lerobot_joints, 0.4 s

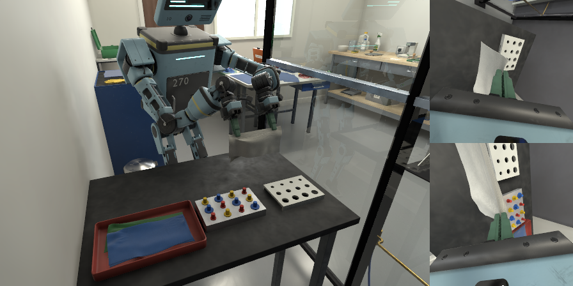R joints 54 -4 -34 97 -9 -110 137, 553 -76 204, 55 -18 -81, 77 -26 58, 2. L joints 85 27 -73 93 48 -73 -43, 605 85 203, 55 -18 -81, 78 -25 58, 2. Torso joints 491. Base. Camera 1226 -715 629, -70 55 -45, 62 78 -2
{"right_j1.pos": 53.6, "right_j2.pos": -4.1, "right_j3.pos": -34.4, "right_j4.pos": 97.3, "right_j5.pos": -9.5, "right_j6.pos": -110.0, "right_j7.pos": 136.9, "right_grip.pos": 2, "left_j1.pos": 84.7, "left_j2.pos": 27.2, "left_j3.pos": -73.5, "left_j4.pos": 92.8, "left_j5.pos": 48.1, "left_j6.pos": -72.6, "left_j7.pos": -43.4, "left_grip.pos": 2, "t1.pos": 490.8, "forward.pos": 0.0, "left.pos": 0.0, "turn_left.pos": 0.0}

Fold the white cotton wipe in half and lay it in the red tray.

{"right_j1.pos": 53.6, "right_j2.pos": -4.1, "right_j3.pos": -34.4, "right_j4.pos": 97.1, "right_j5.pos": -9.5, "right_j6.pos": -110.0, "right_j7.pos": 136.9, "right_grip.pos": 3, "left_j1.pos": 84.7, "left_j2.pos": 27.0, "left_j3.pos": -73.6, "left_j4.pos": 92.4, "left_j5.pos": 47.9, "left_j6.pos": -72.7, "left_j7.pos": -43.5, "left_grip.pos": 3, "t1.pos": 490.8, "forward.pos": 20.3, "left.pos": -2.9, "turn_left.pos": -4.5}
